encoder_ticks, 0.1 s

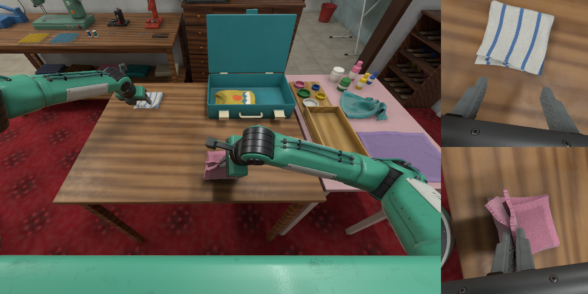R joints 53 31 -71 127 44 -84 -10, 471 -10 115, 34 35 -87, 93 0 36, 5. L joints 91 37 -118 62 86 -38 35, 834 370 75, 51 1 -86, 1 -100 0, 71. Torso joints 630. Base. Head 0 52. Camera 131 1 634, 62 0 -79, 0 -100 0
2649,2397,1244,3489,2551,1091,1939,5,3079,2469,703,2753,3022,1613,2441,71,630,0,0,2048,2049,2636

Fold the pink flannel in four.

2664,2384,1274,3411,2681,1090,1900,0,3079,2469,703,2753,3022,1613,2440,71,630,0,0,2048,2048,2636
